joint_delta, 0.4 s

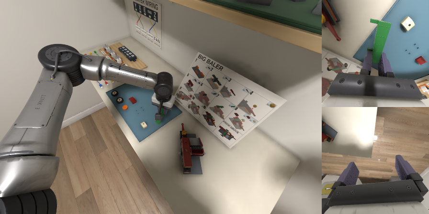R joints 143 72 -114 134 119 -99 61, 317 -317 318, 0 0 -100, 0 -100 0, 94. L joints 102 44 -114 105 95 -73 -110, 515 222 104, 0 0 -100, -19 98 0, 19. Torso joints 422. Base. Head 34 54. Camera 221 41 602, 49 33 -81, 55 -83 0

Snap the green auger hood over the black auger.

R501500501499501499500500 L530461499547520500868481 T499 B500500500
